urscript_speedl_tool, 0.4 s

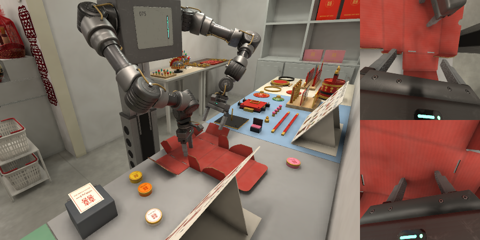R 21 560 831, 11 99 -7, -35 -3 -94, 70. L 151 460 925, -34 92 -20, -60 -5 80, 110. Base. Camera 577, -2 43 90, 100 4 0

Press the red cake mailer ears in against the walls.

speedl(in_tool([0.000, 0.000, 0.000, 0.00, 0.00, 0.00]), a=5) # right
rq_move(92) # right
speedl(in_tool([-0.036, -0.084, 0.017, 0.19, -0.17, 0.28]), a=5) # left
rq_move(0) # left
set_base([0.000, 0.000, 0.000])
